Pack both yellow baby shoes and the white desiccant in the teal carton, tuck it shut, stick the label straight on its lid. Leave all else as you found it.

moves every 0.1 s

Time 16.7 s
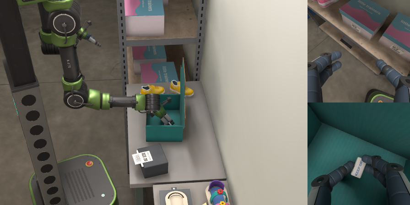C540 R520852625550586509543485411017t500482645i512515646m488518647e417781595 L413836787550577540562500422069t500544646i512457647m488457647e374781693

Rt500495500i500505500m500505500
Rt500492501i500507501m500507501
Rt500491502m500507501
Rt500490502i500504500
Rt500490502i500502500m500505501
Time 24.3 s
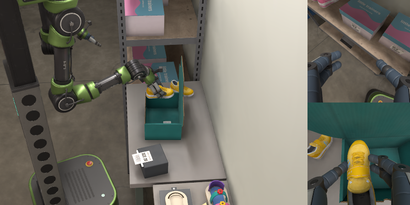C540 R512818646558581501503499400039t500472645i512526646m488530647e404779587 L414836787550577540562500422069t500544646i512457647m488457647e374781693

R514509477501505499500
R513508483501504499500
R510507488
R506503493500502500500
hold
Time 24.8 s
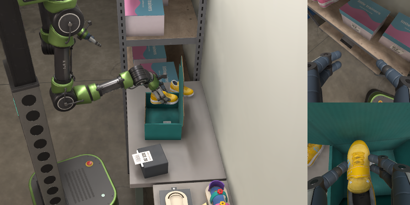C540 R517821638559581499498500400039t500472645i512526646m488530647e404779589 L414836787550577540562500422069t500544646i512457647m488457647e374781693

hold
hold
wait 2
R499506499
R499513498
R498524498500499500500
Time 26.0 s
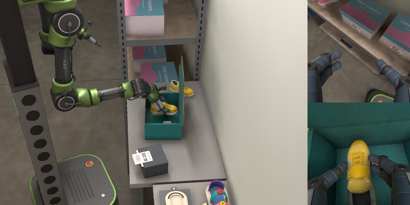C540 R517840638559581499499500400039t500472645i512526646m488530647e405779590 L414836787550577540562500422069t500544646i512457647m488457647e374781693

R499527499
R499522499
R499517499
R499512499t500508498i500494498m500490498
R499507499t500503500i500498500m500497500
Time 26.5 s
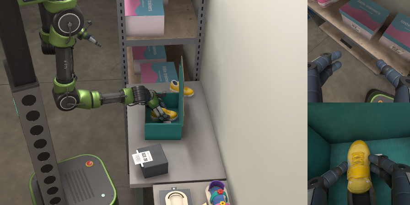C540 R517849638559581499499500400039t500472645i512527646m488530647e406780590 L414836787550577540562500422069t500544646i512457647m488457647e374781693

Rt500499500i500501500m500501500
Rt500498500i500502500m500502500
Rt500497500i500503500m500503500
Rt500497500i500504500m500504500
Rt500494500i500507500m500505500
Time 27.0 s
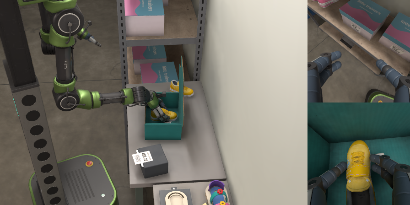C540 R517850638559581499499500400048t500468645i512531646m488534647e407780591 L414836787550577540562500422069t500544646i512457647m488457647e374781693

Rm500503500
Rm500501500
hold
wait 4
R500492500
R500483500t500495501i500505501m500504500
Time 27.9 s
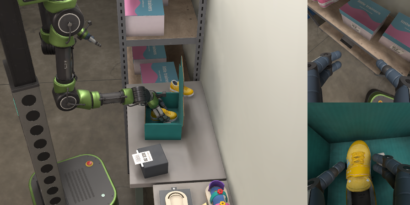C540 R517850638559581499499500400055t500463645i512535646m488536647e406780590 L414836787550577540562500422069t500544646i512457647m488457647e374781693

R499469499t500493501i500508501m500507500
R498458498t500494500i500507500
R498451497500500501500
R498450496500500502500
R498456498500501503500t500499500
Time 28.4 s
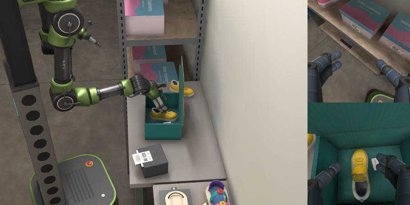C540 R516832637558581499499500400069t500456645i512543647m488543647e403779589 L414836787550577540562500422069t500544646i512457647m488457647e374781693

R498463502
R499471513499502502500
R499477525497503502500
R501484541495505502500
R502490554494506502500
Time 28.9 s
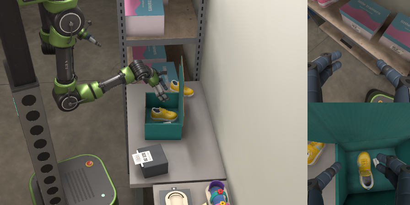C540 R516819645555583495496496400070t500456645i512543647m488543647e409780590 L414836787550577540562500422069t500544646i512457647m488457647e374781693

R504495563494508503500
R505499567494510503500
R508504567494513505500
R511509566494515506500
R516514562496517508500
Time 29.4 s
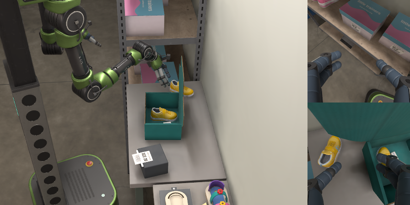C540 R520820673548585477480485403070t500456645i512543647m488543647e430779607 L414836787550577540562500422069t500544646i512457647m488457647e374781693

R520518556498518509500
R522520546501517509500
R523520536503515509500
R521518526505512507500
R518515518506509506500
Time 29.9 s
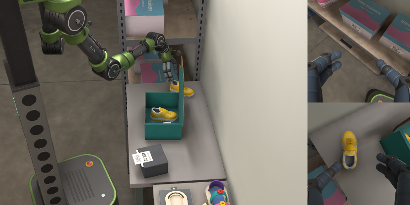C540 R529829693529590468459481411070t500456645i512543647m488543647e449769630 L414836787550577540562500422069t500544646i512457647m488457647e374781693

R513512512505506504500
R510508507504504503500
R506504503
hold
hold
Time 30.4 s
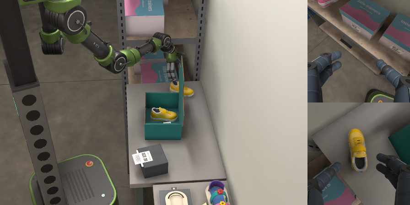C540 R533833697523593470454484413070t500456645i512543647m488543647e455764635 L414836787550577540562500422069t500544646i512457647m488457647e374781693

hold
hold
hold
R501506497
R503513494
R506522492
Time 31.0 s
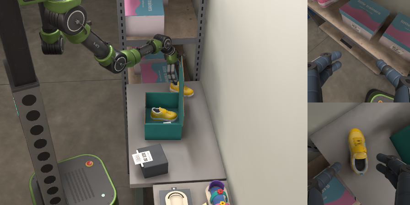C540 R534836696523593470454484413070t500456645i512543647m488543647e455764634 L414836787550577540562500422069t500544646i512457647m488457647e374781693

R507527490
R506528491
R505525492t500504500i500496500m500496500
R503519494t500512500i500488500m500488500
R502514495t500512500i500488500m500488500
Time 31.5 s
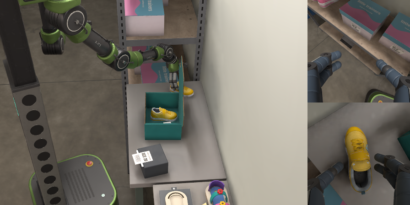C540 R537846693523593470454483413062t500460646i512539647m488539647e459762636 L414836787550577540562500422069t500544646i512457647m488457647e374781693

R501507497t500512500i500488500m500488500
R500503498t500512500i500488500m500488500
Rt500502499i500498499m500498499
Rt500504499i500497499m500498499
Rt500509497i500493498m500495498
Rt500511497i500491498m500492498
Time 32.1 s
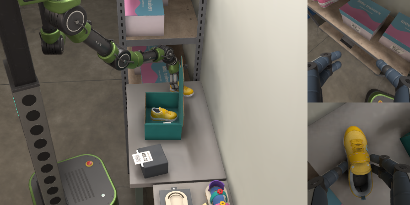C540 R537848692523593471454484413039t500472645i512529646m488527646e459761636 L414836787550577540562500422069t500544646i512457647m488457647e374781693

Rt500512497i500489498m500490498
R499499499i500489498m500490498
Ri500489498
Rt500511497
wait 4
R500498498
hold
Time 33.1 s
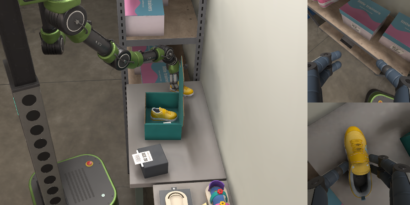C540 R537848692523593471454484413035t500474645i512527646m488525646e459761636 L414836787550577540562500422069t500544646i512457647m488457647e374781693

hold
hold
R499494499
R498490499
R497487499
R494486498
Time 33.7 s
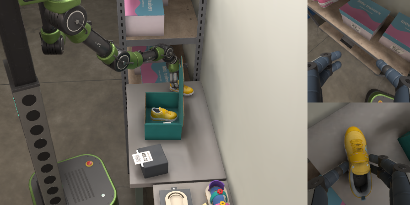C540 R537846692523593471454484413035t500474645i512527646m488525646e458762635 L414836787550577540562500422069t500544646i512457647m488457647e374781693

R489485497500498500500
R482483496499497500500
R470479494498495500500
R458475491497493500500
R450471486497490499500
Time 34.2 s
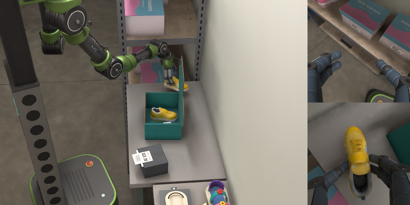C540 R527838691525592470459482410035t500474645i512527646m488525646e448770628 L414836787550577540562500422069t500544646i512457647m488457647e374781693

R447468481497489499500
R451466474498490499500
R458466467499490499500
R467466458501491499500
R475467451502491499500
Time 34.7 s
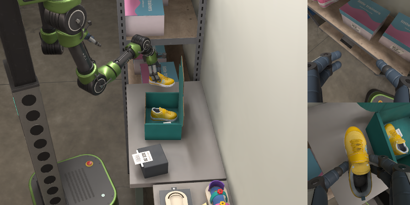C540 R507823680532591473474482405035t500474645i512527646m488525646e431778611 L413836787550577540562500422069t500544646i512457647m488457647e374781693

R483469444503492499500
R488473439503493499500
R493480436502493499500
R495487434501493500500
R499495434500493501500
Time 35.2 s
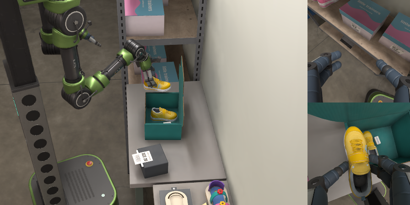C540 R502813654535592482485486402035t500474645i512527646m488525646e416781593 L414836787550577540562500422069t500544646i512457647m488457647e374781693

R501501435499494502500
R504505439499494502500
R506507444499495501500
R509509452498495501500
R511509460498496501500
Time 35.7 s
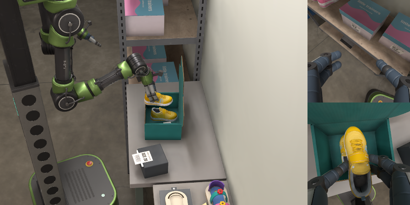C540 R503815628535592484494485401035t500474645i512527646m488525646e404779590 L414836787550577540562500422069t500544646i512457647m488457647e374781693

R513509467
R514509473499498501500
R512507479
R510505485
R506503491
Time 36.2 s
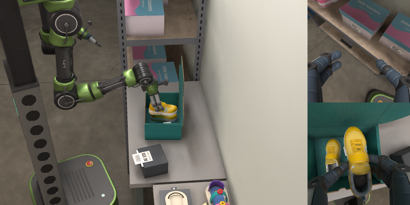C540 R509819617534593484498484401035t500474645i512527646m488525646e406780593 L414836787550577540562500422069t500544646i512457647m488457647e374781693

hold
hold
R499499499
hold
R499500500
R500505500
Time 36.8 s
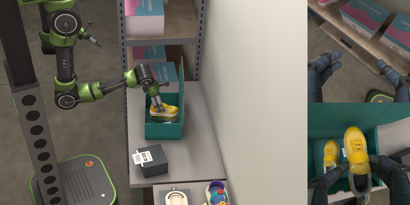C540 R510819616534593484498484401035t500474645i512527646m488525646e407780593 L414836787550577540562500422069t500544646i512457647m488457647e374781693

R500512501
R501523501
R501532501500499500500
R500538501
R500539501
